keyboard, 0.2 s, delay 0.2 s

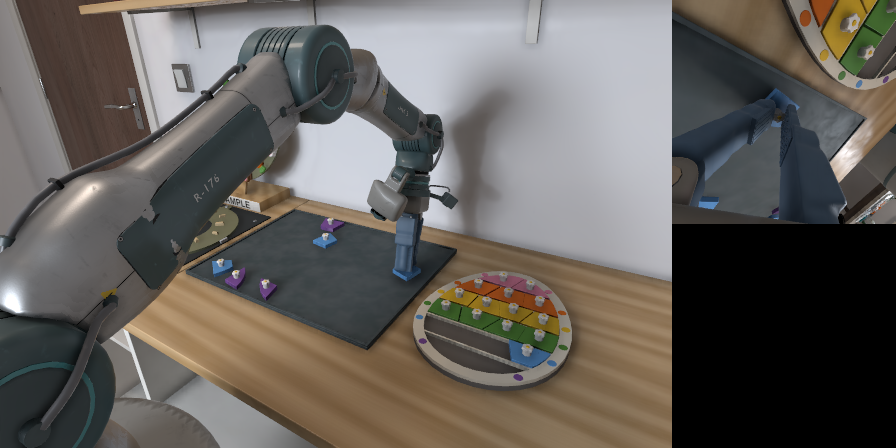R 101 459 758, -15 94 -31, -38 -35 -86, 13. Base. Camera 496, -3 43 90, 100 7 0

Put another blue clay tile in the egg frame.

> d10 r9 s18 e14 l1 x4
